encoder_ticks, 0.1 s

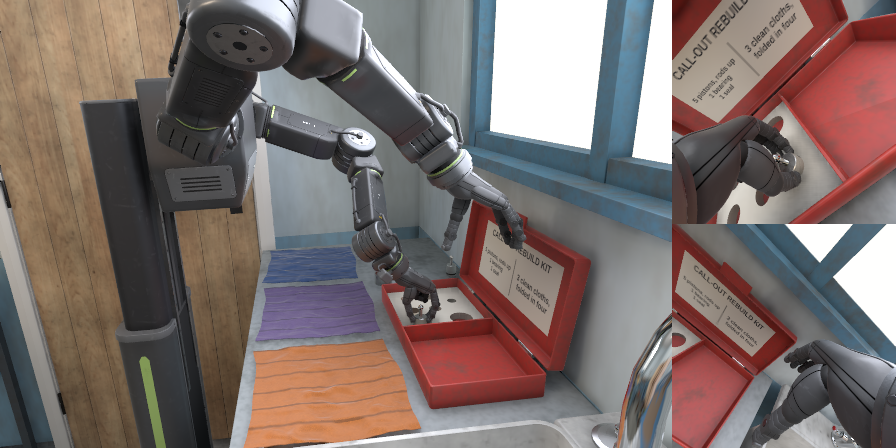R joints -33 120 18 124 61 -41 71, 485 -298 284, 0 0 -100, 100 0 0, 81, tips 13 -10 103, 18 89 104, 3 90 105, -11 90 102, -24 88 86. L joints 73 2 -121 88 31 -69 114, 462 -67 37, 1 -1 -100, -100 0 -1, 20, tips 13 -22 104, 20 -54 105, 5 -54 106, -8 -36 47, -18 -35 43. Torso joints 816. Base. Camera 218 -917 514, 8 96 -28, 99 -10 -5
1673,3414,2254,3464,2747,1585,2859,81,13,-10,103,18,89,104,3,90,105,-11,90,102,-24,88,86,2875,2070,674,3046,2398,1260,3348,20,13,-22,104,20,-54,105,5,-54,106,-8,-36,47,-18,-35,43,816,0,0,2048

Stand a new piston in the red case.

1673,3414,2254,3464,2747,1585,2859,81,13,-10,103,18,89,104,3,90,105,-11,90,102,-24,88,86,2875,2070,674,3046,2398,1260,3348,5,14,-35,101,19,-48,103,5,-48,103,-9,-36,46,-18,-35,42,816,0,0,2048
